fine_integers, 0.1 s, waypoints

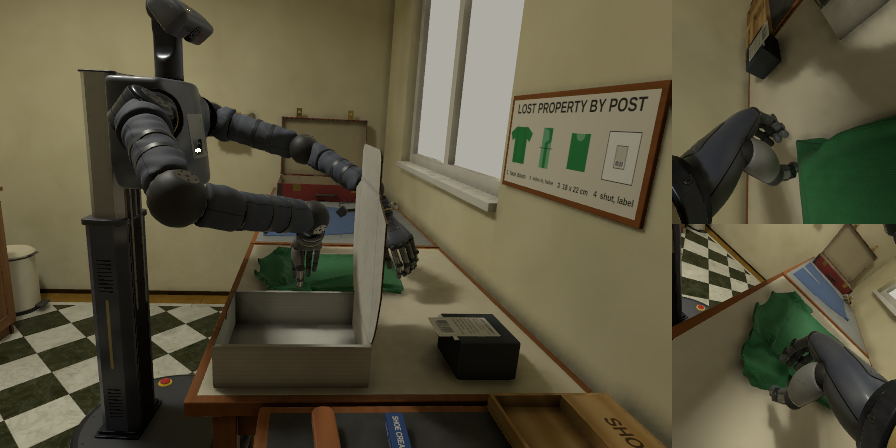R 412 -149 51, -2 9 -100, -18 98 9, 40, tips 15 19 124, 21 74 125, 4 74 125, -12 74 122, -28 76 109. L 661 -87 66, 22 16 -96, -41 91 6, 42, tips 15 -19 124, 21 -76 125, 4 -75 126, -12 -75 122, -28 -77 110. Base. Camera 495 -1186 442, 0 97 -23, 100 1 5
41158,-14892,5078,2830,-31159,-1442,3977,1522,1942,12429,2080,7411,12529,404,7425,12513,-1240,7434,12182,-2793,7633,10941,66130,-8712,6610,-5894,28241,1675,4159,1494,-1882,12428,2072,-7550,12504,395,-7532,12574,-1221,-7503,12164,-2793,-7718,10963,0,0,0

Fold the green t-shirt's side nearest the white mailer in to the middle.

40575,-14229,4247,3402,-31145,-1047,3090,1523,2426,12380,2078,7038,12529,404,7280,12513,-1240,7336,12182,-2792,7542,10941,66213,-9183,5306,-5841,28216,1711,3163,1497,-2375,12372,2072,-7130,12504,396,-7269,12510,-1221,-7284,12164,-2794,-7500,10963,-13,0,0
